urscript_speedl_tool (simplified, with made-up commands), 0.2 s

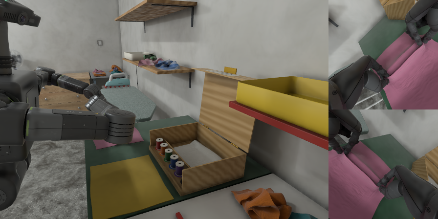R -232 459 933, -4 100 6, 81 0 59, 0, tips 14 39 123, 25 49 125, 7 58 122, -10 43 56, -22 42 51. L -296 458 1092, 1 100 -7, -99 0 -14, 1, tips 17 -32 123, 24 -46 124, 6 -48 122, -10 -43 56, -22 -42 51. Base. Camera 492, 0 32 95, 100 1 0

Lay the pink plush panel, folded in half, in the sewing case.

right: speedl(in_tool([0.007, -0.001, -0.136, 0.00, 0.00, 0.00]), a=5)
right: rq_move(255)
right: set_thumb([0.000, 0.000, 0.000])
right: set_index([0.000, 0.000, 0.000])
right: set_middle([0.000, 0.000, 0.000])
right: set_ring([0.000, 0.000, 0.000])
right: set_little([0.000, 0.000, 0.000])
left: speedl(in_tool([0.012, -0.004, -0.130, 0.00, 0.00, 0.00]), a=5)
left: rq_move(255)
left: set_thumb([0.000, 0.000, 0.000])
left: set_index([0.000, 0.000, 0.000])
left: set_middle([0.000, 0.007, -0.004])
left: set_ring([0.000, 0.000, 0.000])
left: set_little([0.000, 0.000, 0.000])
set_base([0.000, 0.000, 0.00])
